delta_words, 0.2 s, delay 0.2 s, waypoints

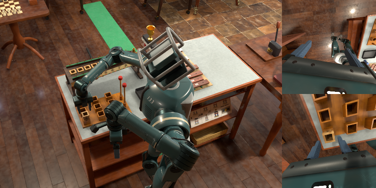R -317 1444 1274, 0 100 0, 92 0 40, 56. L -78 1066 756, 0 100 0, -9 0 100, 110. Base. Camera 1577, 2 71 70, 100 -2 0

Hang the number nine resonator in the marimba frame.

R left 2 down 30 L right 0 B501500500
